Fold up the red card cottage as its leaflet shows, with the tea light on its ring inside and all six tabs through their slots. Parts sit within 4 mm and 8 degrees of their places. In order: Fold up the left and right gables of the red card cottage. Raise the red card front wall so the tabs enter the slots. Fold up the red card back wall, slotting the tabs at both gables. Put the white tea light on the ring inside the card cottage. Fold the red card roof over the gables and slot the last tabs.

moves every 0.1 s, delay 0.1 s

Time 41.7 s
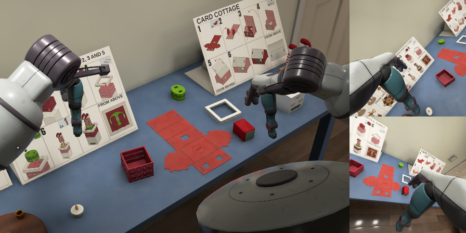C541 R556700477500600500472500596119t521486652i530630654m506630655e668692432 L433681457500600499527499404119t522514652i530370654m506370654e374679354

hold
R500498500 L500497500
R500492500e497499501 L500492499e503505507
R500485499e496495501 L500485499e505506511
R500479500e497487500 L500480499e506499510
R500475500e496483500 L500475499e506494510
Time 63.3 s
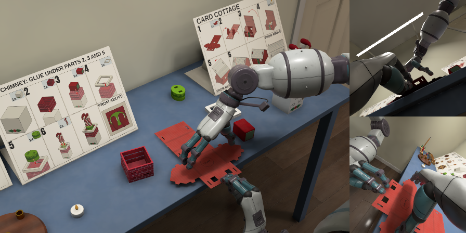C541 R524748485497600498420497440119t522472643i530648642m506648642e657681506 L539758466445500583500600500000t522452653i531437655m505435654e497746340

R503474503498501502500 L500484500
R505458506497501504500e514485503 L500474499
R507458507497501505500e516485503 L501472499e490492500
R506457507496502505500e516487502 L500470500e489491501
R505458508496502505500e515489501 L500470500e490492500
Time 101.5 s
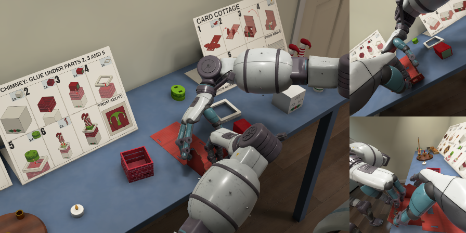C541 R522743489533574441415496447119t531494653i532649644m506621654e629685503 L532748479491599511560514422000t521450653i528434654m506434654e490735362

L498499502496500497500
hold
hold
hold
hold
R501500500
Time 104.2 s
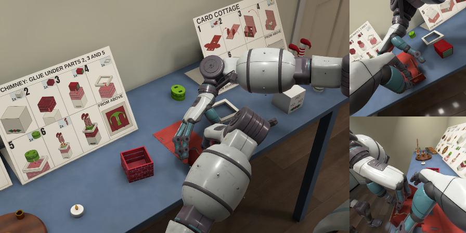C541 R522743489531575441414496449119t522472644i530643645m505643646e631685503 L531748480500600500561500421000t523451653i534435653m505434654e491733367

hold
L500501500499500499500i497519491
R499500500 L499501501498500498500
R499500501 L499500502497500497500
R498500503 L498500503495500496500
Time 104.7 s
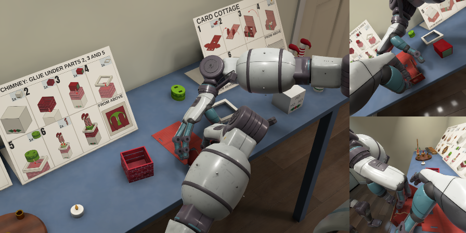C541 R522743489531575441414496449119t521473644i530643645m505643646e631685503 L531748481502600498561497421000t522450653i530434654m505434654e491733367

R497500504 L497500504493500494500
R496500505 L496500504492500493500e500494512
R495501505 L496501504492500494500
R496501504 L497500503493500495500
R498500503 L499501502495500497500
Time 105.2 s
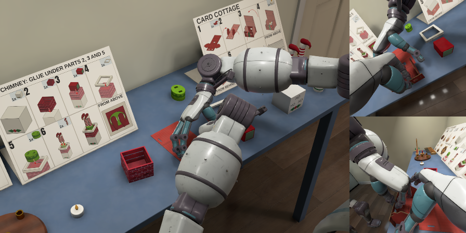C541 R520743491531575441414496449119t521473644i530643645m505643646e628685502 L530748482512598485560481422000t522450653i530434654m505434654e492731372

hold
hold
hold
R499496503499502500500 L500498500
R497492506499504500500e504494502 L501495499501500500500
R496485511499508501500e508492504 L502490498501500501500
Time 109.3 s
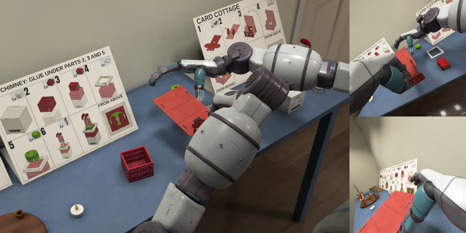C541 R496718526447553434416475548119t521473644i530643646m505643646e650694502 L534713476497600502561503421000t522449653i530433654m505434654e488720381

R501469498t501500500
R503471494
R507472491
R509474489e517482505
R511481483t502499500
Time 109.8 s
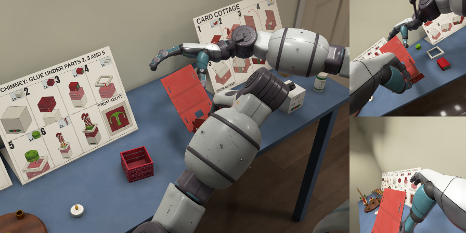C541 R498702523447553434416475548119t521474644i530643646m505643646e654685505 L534713476497600502561503421000t522450653i530433654m505434654e488720381

R512486479
R513495476
R512500476
R511504480
R509505484
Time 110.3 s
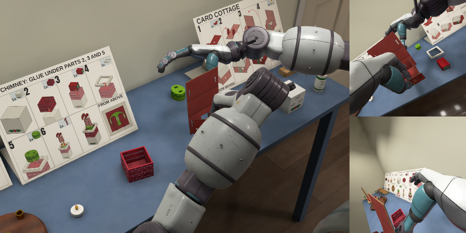C541 R504698512447553434416475548119t522473644i530643646m505643646e664680506 L535713476498600502561503421000t522450653i530434653m505434654e488720381

R507506488e510497499
R506505491e507496500
R504502495t500499499e505498500
R502502497e504502499
R500500500
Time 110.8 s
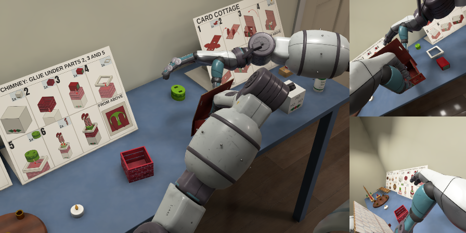C541 R508700507447553434415476548119t522475645i530643646m505643646e670680506 L535713476498600502561503421000t522450653i530434653m505434654e488720381

R498500505t500497499
R495499512t501496499
R493497518
R494497517t500499500
R495499512t499501500
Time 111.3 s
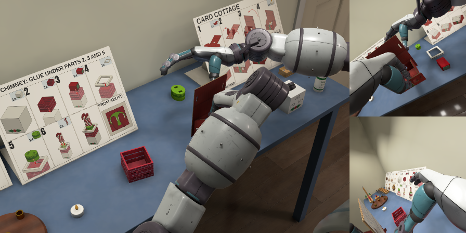C541 R506699512447553434415476547119t523472644i530643646m505643646e667681506 L535713476497600502561503421000t521450653i530434653m505434654e488720381

R498499507500501500500
Lt501467485i499520491
hold
hold
Lt502466484i491513494m502514493
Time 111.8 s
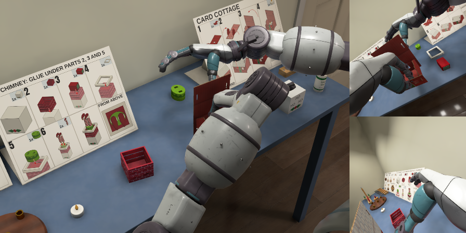C541 R505699515447553434416476548119t522473644i530643646m505643646e665681506 L535713476498600502561503421000t521451653i538438652m505431655e488720381

Rt500501501i499498501m500491502
Rt500505504i496494504m500460499
Rt501511506i493490506m501424475 Lt506467484i498518491
Rt501512506i494488506m502429455
Rt500509505i496491504m504456454 Lt508468485m500515492
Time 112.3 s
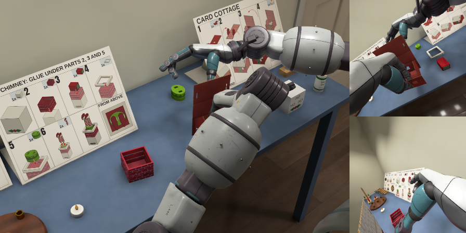C541 R505699515447553434416476548109t522480649i524636650m504582635e665681506 L535713476498600502561503421000t518449652i535436653m507431655e488720381

Lt508467484i492514493
Rm501496490
Rm500498493
Rt500502501i500499501m500499495 L500501500t511467485i499517492m501516492
R499499500502499499500t500505501i500496501 L501505501
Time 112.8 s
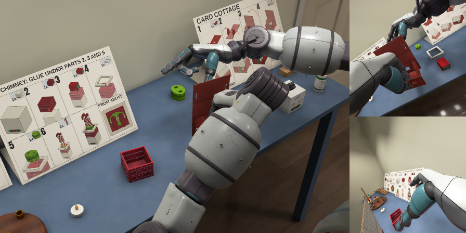C541 R505699515447553434416476548085t522487652i522629653m508555595e665681506 L535713476498600502561503421000t516449652i528435653m506431655e488720381

R498498500506498498500t500508501i500493501 L501510503
R496496500511497497500t500511501i500491501 L501518505
R495495500514496496500t499511501i499490501e491477505 L501526507t511467485e502509492
R494495499516495494500t500508500i500490500 L502532508e503510490
R494494500517495494500i500489500 L502533508500499499500e504512490
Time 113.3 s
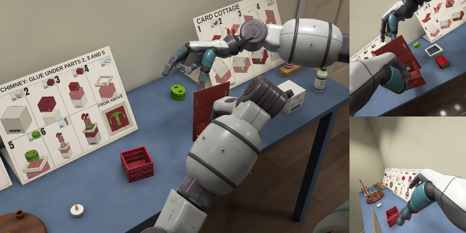C541 R503698515453566441412473539064t521501656i522617655m508555593e662675507 L535722479498600501561503421000t518449652i531436653m506431655e489723379

R494494499518495494500t500501498i500489500 L502533508t512467485
R494496497518495494500t500504499i500489500 L502533508
R492496493518494494500t500508500i500489500 L502531508
R491498490518494494500t500510500i500489500 L502528506500500499500
R490499487518495494500t500511500i500489500 L501522504t513466484m501516492
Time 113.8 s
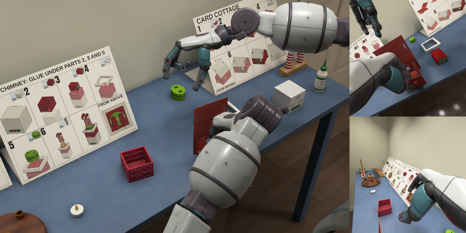C541 R500697514467587463406473520048t522508653i522599655m508555593e656662509 L537740483499600501562501421000t518449652i531435653m506432655e492729375

R490500486518495494500t500512500i501489500 L500516502e500504495
R490500486517495495500t500511500i501489500e485474500 L500511501
R491500487516495495500t500510500i500495500 L500509500
R494499490512497496500t500510500i500495500 L500506500
R496501493507498497500t500510500i500496500 L500505500
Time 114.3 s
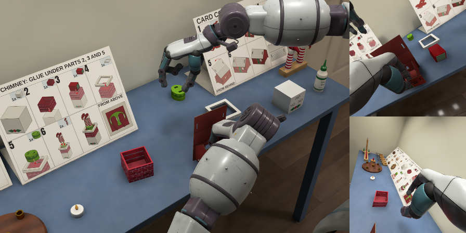C541 R495697508478597489403478504025t521524653i523585655m508555593e648650510 L537747484499600501562501421000t518450653i531435653m505432655e493732372

R498500498503499499500t500499500i500499500 Lt514466484
Rt501507499i502490498m500500498
Rt500501500i500499500m501500500
Rt500504500m500500501
Rt500502500i499500500m500500501 Lt511474489i498513494m501511494
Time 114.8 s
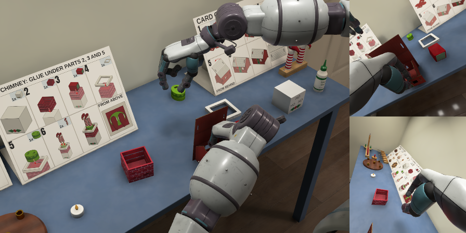C541 R495697507479598493402479502014t522532653i524579654m509554592e646647509 L537748484499600501562501421000t519450653i531435653m505432655e493732372

R498500497501500500500t501514497i502487497m500500497 Lt504491497i499505498m500504498
R495500494502499499500t500501500i500501500m500499500 Lt500501500i501500500m500499500
R490501489503499499500t499499501m500500501 Li501499500
R486501484505499498500 Lt501500500m500499500
R484501482506498498500e480487497 Lt501500500i500499500m500499500
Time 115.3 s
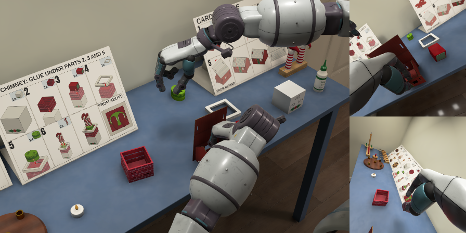C541 R492698504480598496402480500011t522535653i523579654m509554593e643646509 L537748484499600501562501422000t518453653i532434654m505431655e493732372

R483500481506498499500 Lt501502500i500497500m500497500
R484500481505499499500 L500497499502500501500t502507499i500492500m500493499
R484500481505498498500 L501493498503500503500t502511500i499488501m500491500
R483500481506498498500 L503486497506500505500t502511500i498488501m500491500
R483501480506499498500e477489494 L504480495510500507500
